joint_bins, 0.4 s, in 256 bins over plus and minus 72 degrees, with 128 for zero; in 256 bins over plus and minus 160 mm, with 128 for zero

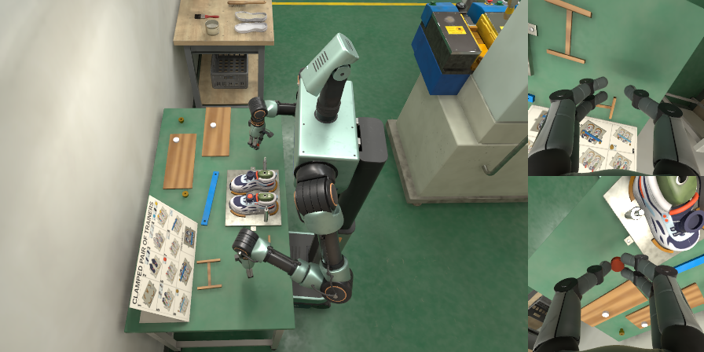R joints -25 25 135 23 -107 -42, 276 -286 1029, 0 0 -100, 50 87 0, 13, tips 0 -15 145, 12 15 147, -12 14 146. L joints -27 29 134 26 -102 -50, 267 297 1021, 0 0 -100, -33 94 0, 23, tips 0 20 145, 12 -19 146, -12 -19 147. Torso joints 928. Base. Camera 198 728 2323, 2 -54 -84, -100 -7 2

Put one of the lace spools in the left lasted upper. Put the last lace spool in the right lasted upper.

128 130 128 130 129 129 0 128 128 128 128 128 128 128 128 128 128 126 128 126 127 127 47 128 128 128 128 128 128 128 128 128 128 128 192 136
